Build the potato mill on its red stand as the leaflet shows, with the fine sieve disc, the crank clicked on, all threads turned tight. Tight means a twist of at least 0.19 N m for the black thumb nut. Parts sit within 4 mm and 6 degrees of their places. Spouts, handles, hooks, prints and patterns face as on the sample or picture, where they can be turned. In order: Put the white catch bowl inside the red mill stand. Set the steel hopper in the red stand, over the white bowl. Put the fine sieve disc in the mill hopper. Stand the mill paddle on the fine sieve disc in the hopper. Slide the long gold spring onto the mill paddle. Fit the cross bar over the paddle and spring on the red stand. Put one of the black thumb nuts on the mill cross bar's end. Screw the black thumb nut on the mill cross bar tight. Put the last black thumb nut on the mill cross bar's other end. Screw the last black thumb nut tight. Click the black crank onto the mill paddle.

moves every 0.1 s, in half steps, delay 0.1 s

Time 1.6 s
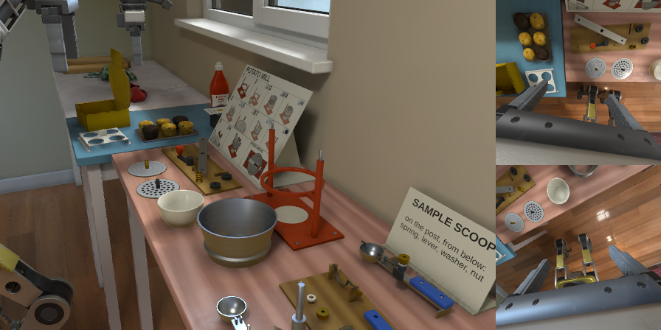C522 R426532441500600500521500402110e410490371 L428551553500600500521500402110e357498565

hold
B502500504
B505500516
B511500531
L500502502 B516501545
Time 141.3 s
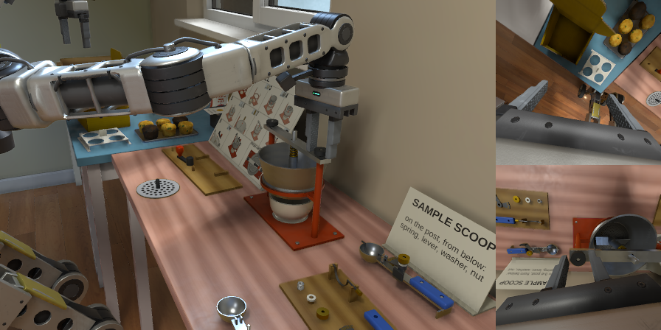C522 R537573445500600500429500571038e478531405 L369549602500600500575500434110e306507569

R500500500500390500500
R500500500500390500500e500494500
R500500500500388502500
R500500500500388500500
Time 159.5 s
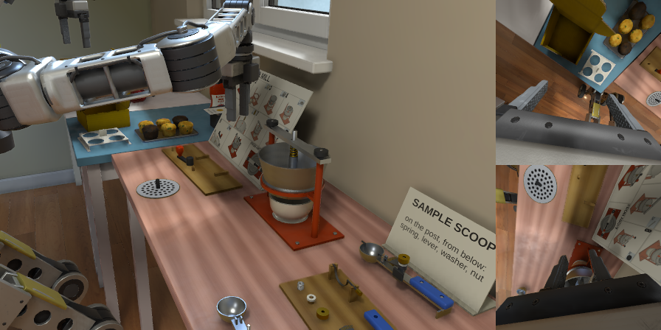C522 R495572496500600500550500587040e480528425 L369549602500600500575500434110e306507569

R434534580500454500500
R436534580502454500500
R435536582502454500500
R436538580500454500500
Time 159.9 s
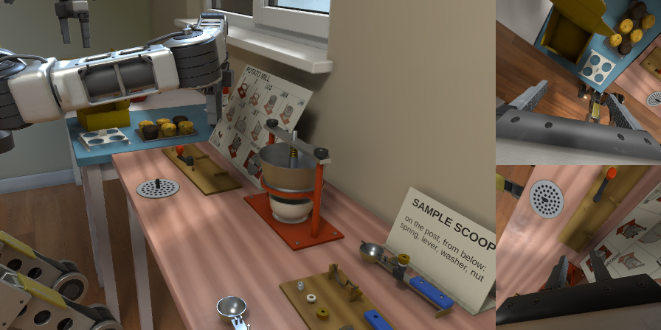C522 R480580514500600500517500599040e479530440 L369549602500600500575500434110e306507569

R436542578500454500500
R440554572500458500500
R445564565500464500500
R461572548502474500500
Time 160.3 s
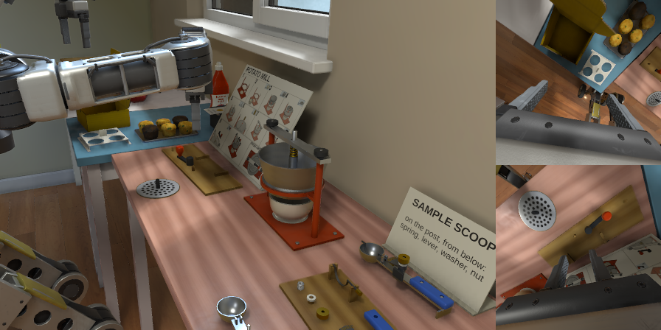C522 R467590530500600499484501599040e474535457 L369549602500600500575500434110e306507569

R475572530502484500500
R488558515500492500500
R495538506
R500520500
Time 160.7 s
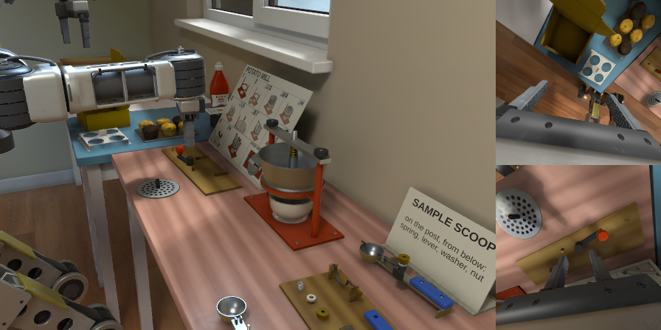C522 R462604536500600499473501596040e471542465 L369549602500600500575500434110e306507569

R500510498
hold
R502500500
hold
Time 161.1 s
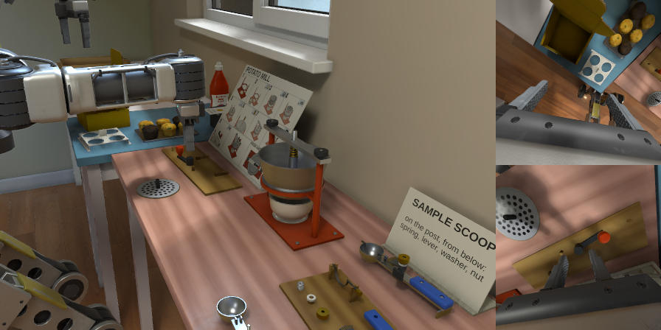C522 R462606536500600500473500596040e471544465 L369549602500600500575500434110e306507569

hold
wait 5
R500508500
R500518500
R498534500500498500500
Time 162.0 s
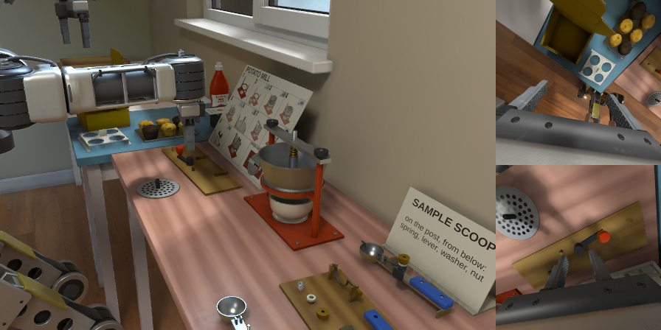C522 R462606536500600500473500596040e471544465 L369549602500600500575500434110e306507569

R498542502502496500500
R500540502
R500530500
R500518500
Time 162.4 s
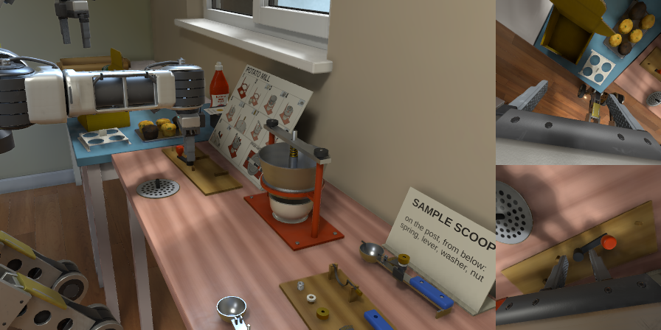C522 R462614536500600500472500596040e470548465 L369549602500600500575500434110e306507569

R500508500
hold
hold
R500500500500500500460
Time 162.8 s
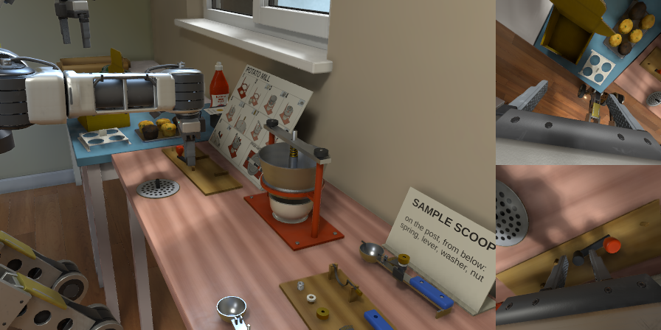C522 R462617536500600500472500596040e470549465 L369549602500600500575500434110e306507569

hold
hold
hold
hold
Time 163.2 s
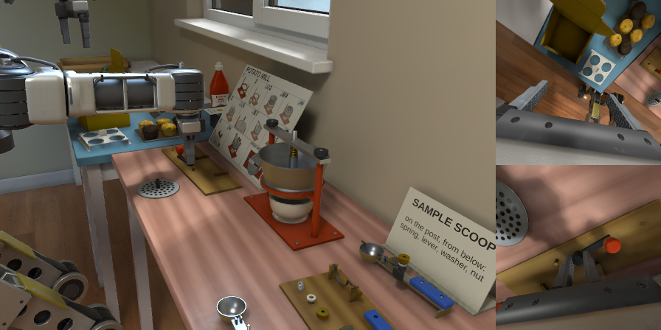C522 R462617536500600500472500596018e470549465 L369549602500600500575500434110e306507569

hold
R500488500
R500472498
R507448495500494500500
R516430486500484500500
R529420473500466500500
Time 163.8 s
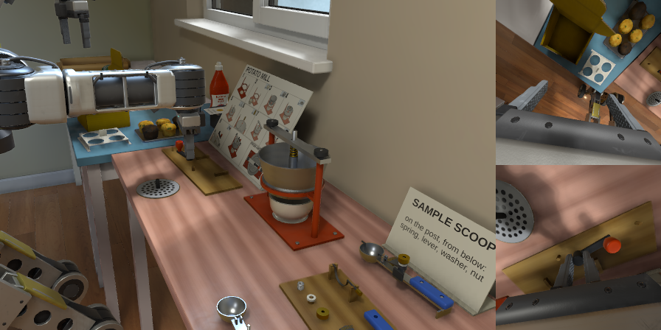C522 R462611535500600500470500595018e471546464 L369549602500600500575500434110e306507569

R540420460500448500500
R549430451498438502500
R552440447498434502500
R552452447500432500500
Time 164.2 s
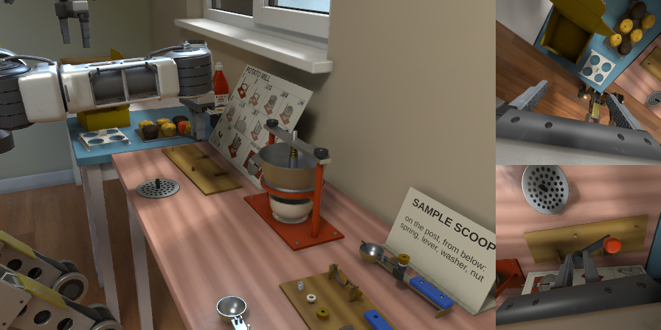C522 R471594528500600500440500580018e475538455 L369549602500600500575500434110e306507569

R553458449500432500500
R553460449500432500500
R553460449500432500500e509478451
R552460447500432500500
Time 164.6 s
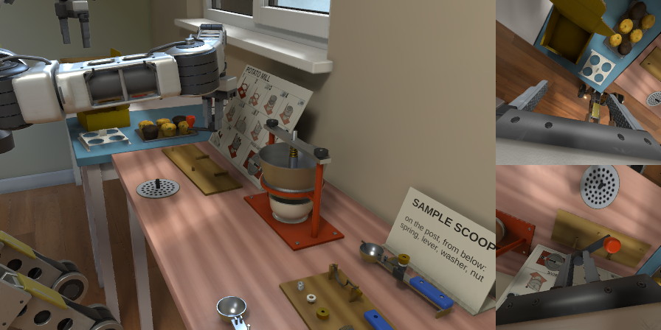C522 R482584516500600500409500541018e479534444 L369549602500600500575500434110e306507569

R554460447498432500500
R554460447500432500500
R553460449500432500500
R551460449500432500500
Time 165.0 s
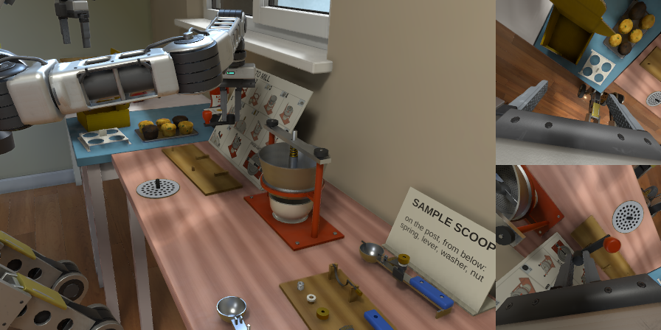C522 R493576505500600500400500491018e480531435 L369549602500600500575500434110e306507569

R553460449500432500500
R554460447500432498500
R552460447498432498500
R551460449498430500500
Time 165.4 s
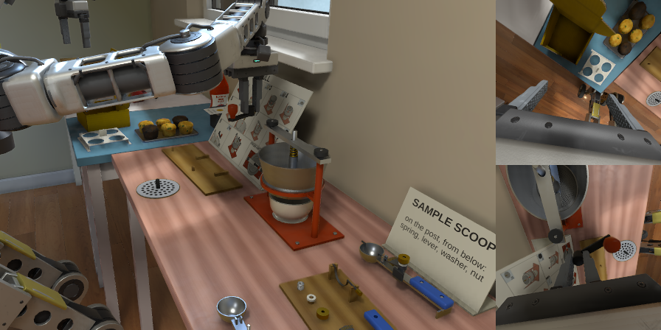C522 R505567494500600501417500444018e480529428 L369549602500600500575500434110e306507569

R553460449500430500500
R554462447500432500500
R552466447500432500500
R551478451500432500500
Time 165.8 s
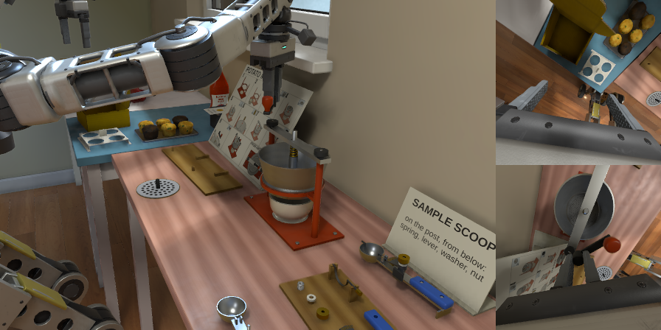C522 R516558482500600500454500411018e480526424 L369549602500600500575500434110e306507569

R551492453500434498500
R542518458498446498500
R531540469498462498500
R518544484500478500500
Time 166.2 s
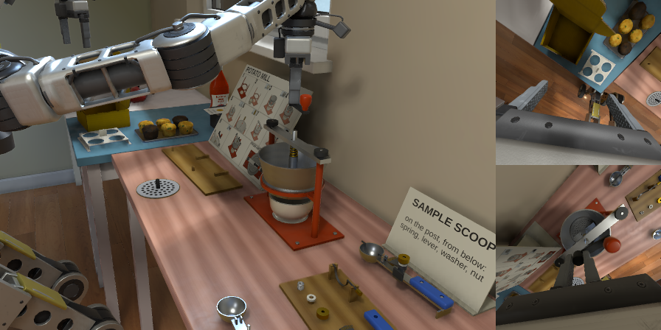C522 R526557472500600500499500400018e480526423 L369549602500600500575500434110e306507569

R507532495500492500500
R500518498
R500510500
hold
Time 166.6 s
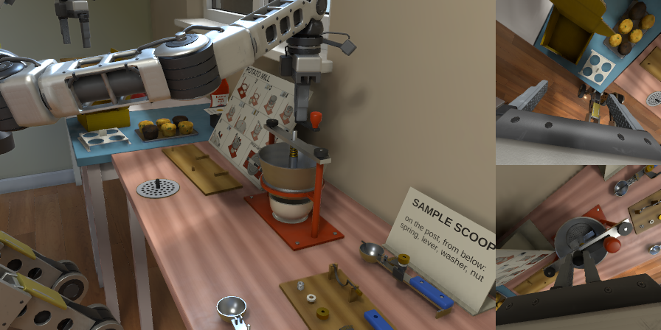C522 R529564470500600500508500400018e480529420 L369549602500600500575500434110e306507569

hold
hold
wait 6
R498500498
R494500495
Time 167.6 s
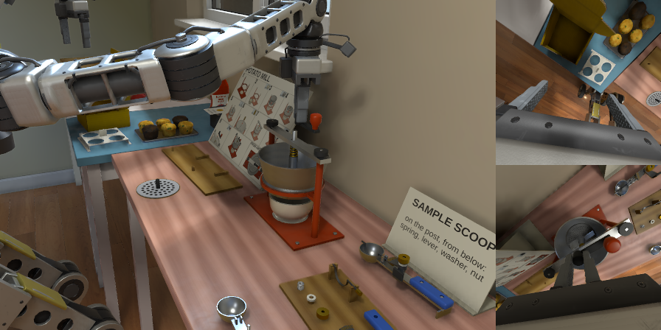C522 R529565470500600500508500400018e480529420 L369549602500600500575500434110e306507569

R493500493
R493502491
R493502491
R493504493
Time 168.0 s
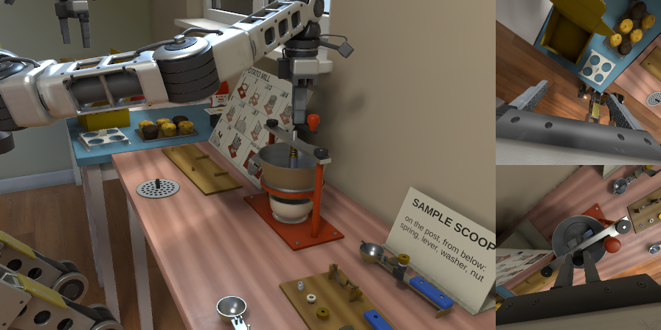C522 R527565468500600500508500400018e480530418 L369549602500600500575500434110e306507569

R494506495
R496508498
R498510498
R500510500
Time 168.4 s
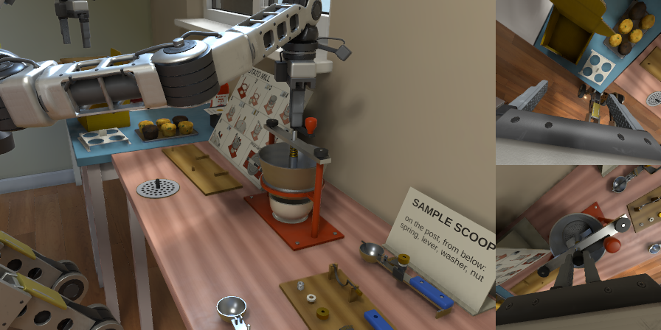C522 R526566467500600500508500400018e480531416 L369549602500600500575500434110e306507569

R500510500
R500512500
R500512500
R500510500
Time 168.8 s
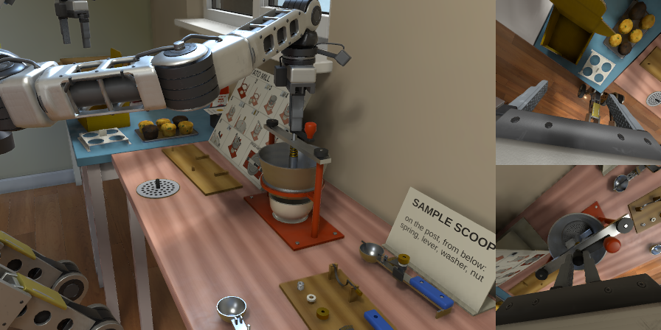C522 R526569467500600500508500400018e480532415 L369549602500600500575500434110e306507569

R500508500
R500510500
R500508500
hold
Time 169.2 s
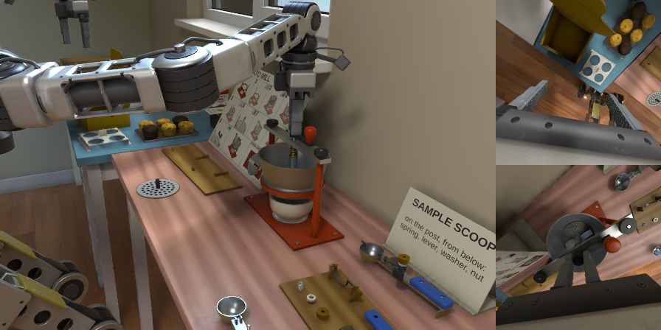C522 R526571467500600500508500400018e480533415 L369549602500600500575500434110e306507569

hold
R500506500
R500512500
R500518500
R500526500
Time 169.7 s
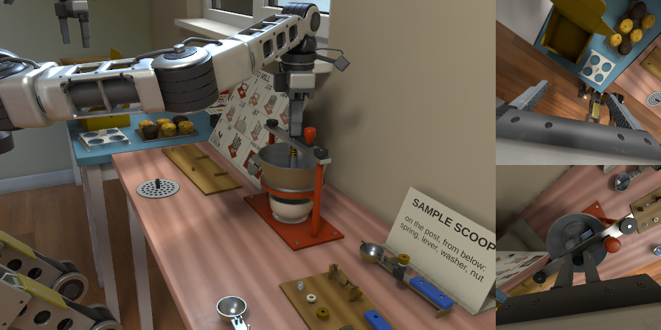C522 R526571467501600500508500400018e480533414 L369548602500600500575500434110e306507569

R502530498
R502532498
hold
R500532498
hold
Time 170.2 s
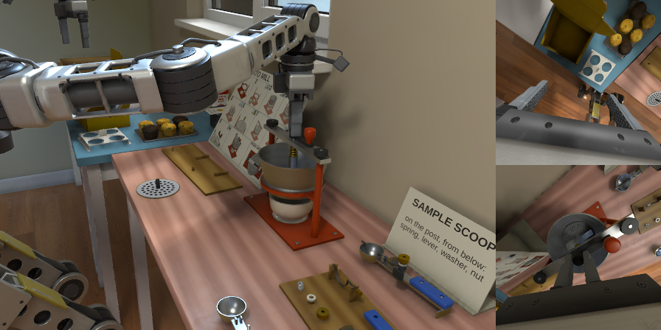C522 R526571468502600501508501400018e480533414 L369549602500600500575500434110e306507569

hold
R500526498
R500520498
R500512498
R500504498
R500498498
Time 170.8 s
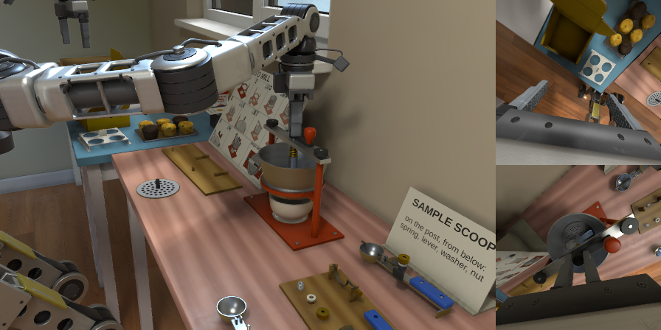C522 R526571468501600501508501400018e480533414 L369549602500600500575500434110e306507569

R500494498
hold
R500494500
hold
hold
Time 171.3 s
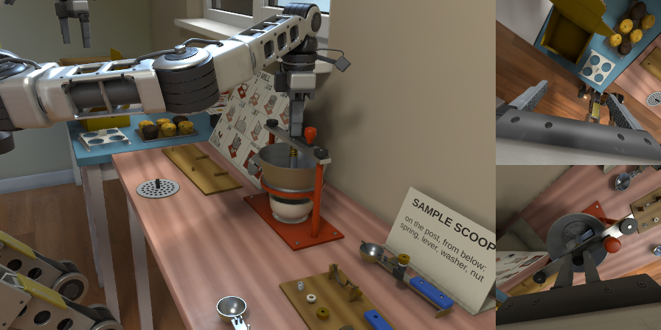C522 R526571467500600500508500400018e480533415 L369548602500600500575500434110e306507569

R500498500500500500512
hold
R498492500
R498480500e498484502
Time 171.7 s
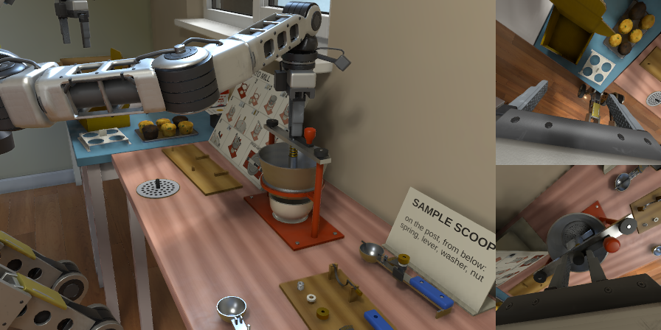C522 R526570467500600500508500400030e480533415 L369548602500600500575500434110e306507569

R492456499
R482438498
R456436499
R428444499500500500540e487468467
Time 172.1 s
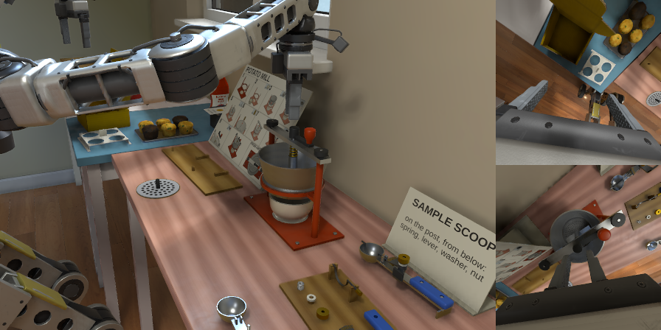C522 R523560467500600500508500400030e479529415 L369549602500600500575500434110e306507569

R410458495500500500540e481468450
R404472494500500500540e483476454
R412482495500500502513e484480462
R426484496e487482473
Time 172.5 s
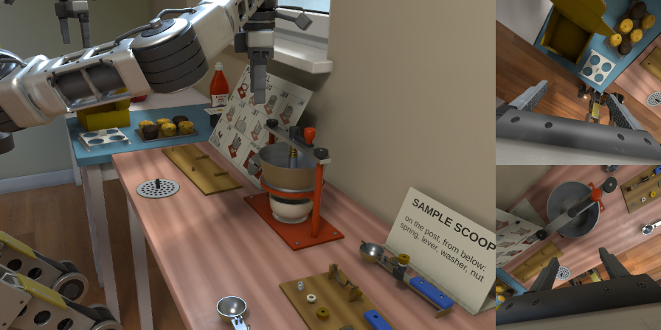C522 R504552467501600500508500400079e476523406 L369549602500600500575500434110e306507569

R446490496
R466496499
R484498500
R492498501
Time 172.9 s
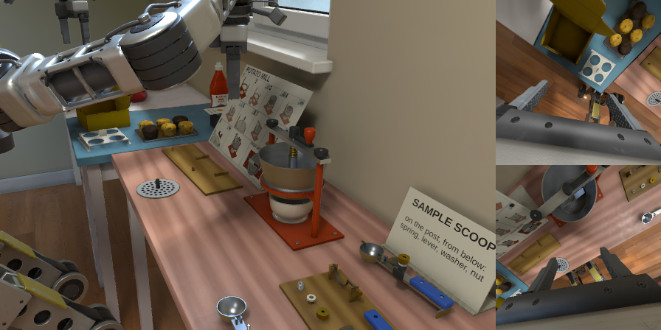C522 R494550466500600500508500400079e474521402 L369549602500600500575500434110e306507569

hold
hold
hold
hold
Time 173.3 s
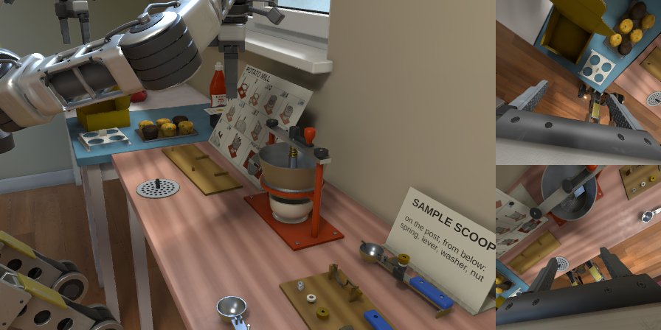C522 R494550466500600500508500400079e474521402 L369549602500600500575500434110e306507569

hold
hold
hold
hold
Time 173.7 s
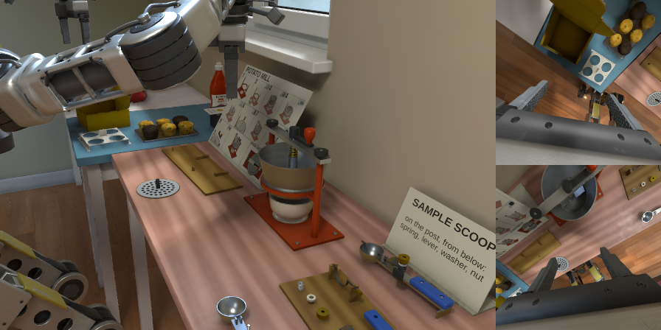C522 R494550466500600500508500400079e474521402 L369549602500600500575500434110e306507569

hold
hold
hold
hold
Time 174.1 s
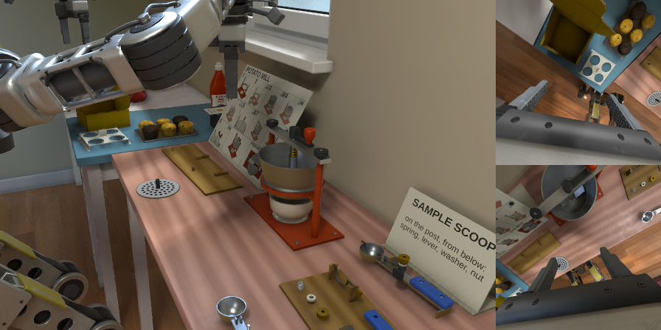C522 R494550466500600500508500400079e474521402 L369549602500600500575500434110e306507569

done
